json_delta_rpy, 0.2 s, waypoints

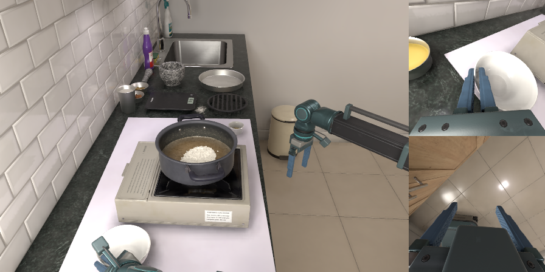R 793 -170 848, 0 0 -100, 0 -100 0, 80. L 807 578 955, 84 -2 -55, 15 -95 27, 8. Camera 278 733 1612, 63 -56 -53, -66 -75 0

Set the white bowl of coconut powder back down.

{"right": {"position": {"x": 0.8, "y": 0.2, "z": -1.2}, "rotation": {"roll": 0.0, "pitch": -0.1, "yaw": 0.0}}, "left": {"position": {"x": -0.5, "y": 0.0, "z": -1.3}, "rotation": {"roll": 0.2, "pitch": 0.2, "yaw": -0.1}, "grip": 0.00}}
